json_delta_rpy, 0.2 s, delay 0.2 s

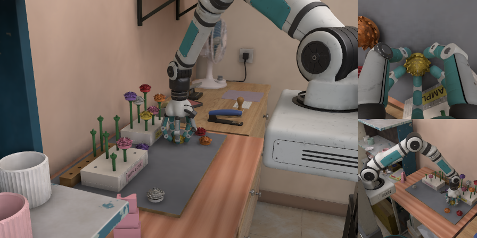R 534 -338 31, 0 0 -100, 100 -6 0, 47, tips 0 -31 147, 30 -10 146, 19 26 146, -18 25 147, -30 -9 147. Base. Camera 102 824 521, 33 -89 -32, -94 -35 1

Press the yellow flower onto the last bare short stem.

{"arm": {"position": {"x": 0.1, "y": 0.3, "z": 2.6}, "grip": 0.19, "thumb": {"thumb_x": 0.0, "thumb_y": 9.0, "thumb_z": -3.2}, "index": {"index_x": -7.7, "index_y": 3.2, "index_z": -4.4}, "middle": {"middle_x": -5.4, "middle_y": -7.6, "middle_z": -3.6}, "ring": {"ring_x": 6.4, "ring_y": -9.4, "ring_z": -4.3}, "little": {"little_x": 7.5, "little_y": 2.1, "little_z": -4.3}}}
